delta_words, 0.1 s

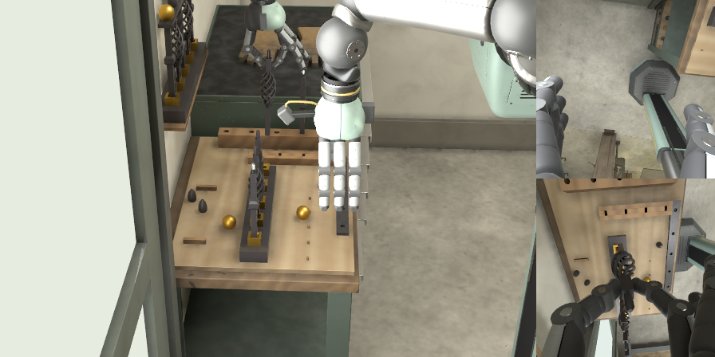R -7 846 1890, 6 100 -2, 100 -6 -6, 5, tips 0 -11 144, 23 87 141, 0 12 147, -23 80 144. L 106 757 1238, 0 100 0, 3 0 100, 126, tips 0 76 145, 23 -74 147, 0 -74 147, -23 -74 147. Base. Camera 2025, 0 52 85, 100 1 0

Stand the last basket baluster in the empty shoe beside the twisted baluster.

R left 6 up 7 near 44 tipaway 0 close 5t500524487i500500500m500463476r500499500 L right 0 B500500500
